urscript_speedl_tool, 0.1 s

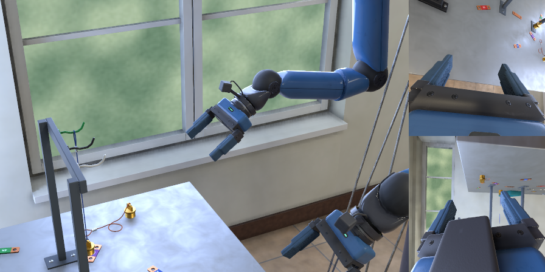R -7 717 1333, -73 56 -38, 56 19 -80, 94. L 174 719 840, -71 69 -10, -40 -29 87, 94. Base. Camera 849, 0 46 89, 100 1 0

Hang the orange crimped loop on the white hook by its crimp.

speedl(in_tool([0.000, 0.000, 0.000, 0.00, 0.00, 0.00]), a=5) # right
rq_move(0) # right
speedl(in_tool([0.000, 0.000, 0.000, 0.00, 0.00, 0.00]), a=5) # left
rq_move(0) # left
set_base([0.128, -0.039, 0.20])
